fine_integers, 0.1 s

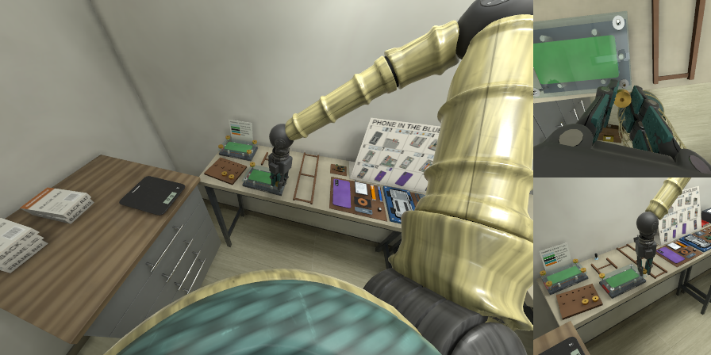R 605 -247 93, 0 0 -100, -86 -51 0, 23. Base. Head -19 46. Camera 126 -27 665, 66 -23 -72, -33 -95 0
60469,-24711,9310,27267,-15559,61,2268,0,0,0,-3312,8025

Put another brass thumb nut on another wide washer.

60966,-25547,8930,27265,-15566,54,0,14,0,6,-3288,8023
